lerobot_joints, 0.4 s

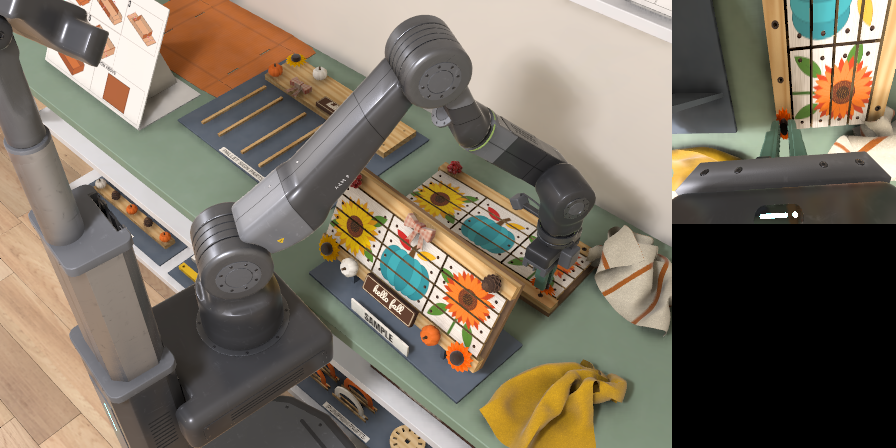R joints 21 53 78 -1 49 61, 555 -265 74, 0 -1 -100, 99 14 0, 11. Torso joints 494. Base. Camera -300 -776 1229, 40 55 -73, 79 -61 -2
{"j1.pos": 21.3, "j2.pos": 53.4, "j3.pos": 77.5, "j4.pos": -0.6, "j5.pos": 48.8, "j6.pos": 61.1, "grip.pos": 10, "t1.pos": 494.5, "forward.pos": 0.0, "left.pos": 0.0, "turn_left.pos": 0.0}

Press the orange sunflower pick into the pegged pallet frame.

{"j1.pos": 21.3, "j2.pos": 54.5, "j3.pos": 77.6, "j4.pos": -0.6, "j5.pos": 47.6, "j6.pos": 61.0, "grip.pos": 0, "t1.pos": 494.4, "forward.pos": 0.0, "left.pos": 0.0, "turn_left.pos": 0.0}
